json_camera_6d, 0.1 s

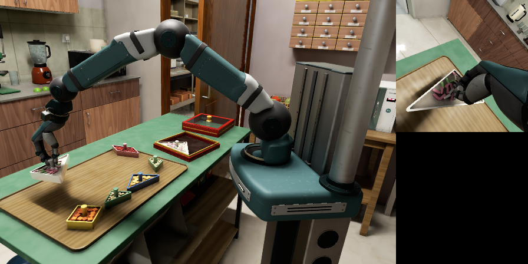R -464 90 851, 19 96 20, -94 12 32, 7, tips 15 36 123, 21 59 125, 4 57 124. Base. Camera 519, 4 -94 -34
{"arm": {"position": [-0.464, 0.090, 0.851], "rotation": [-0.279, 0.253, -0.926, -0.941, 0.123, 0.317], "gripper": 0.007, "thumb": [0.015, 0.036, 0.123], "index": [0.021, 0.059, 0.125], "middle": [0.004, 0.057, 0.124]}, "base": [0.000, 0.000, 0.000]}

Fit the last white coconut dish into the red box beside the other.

{"arm": {"position": [-0.464, 0.082, 0.847], "rotation": [-0.277, 0.249, -0.928, -0.945, 0.102, 0.309], "gripper": 0.000, "thumb": [0.017, 0.046, 0.120], "index": [0.021, 0.049, 0.121], "middle": [0.004, 0.055, 0.123]}, "base": [0.000, 0.000, 0.000]}
